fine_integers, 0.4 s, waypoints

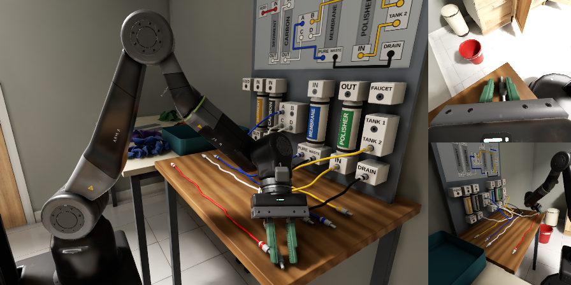R 402 -354 818, -32 -55 -77, -86 50 0, 26. Base. Camera 92 -628 1171, 47 83 -29, 87 -50 -1
40229,-35412,81761,12468,-21678,4483,2581,0,0,0

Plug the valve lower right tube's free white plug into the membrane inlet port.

41900,-35412,81633,12478,-21677,4480,2580,-10,-1,-1
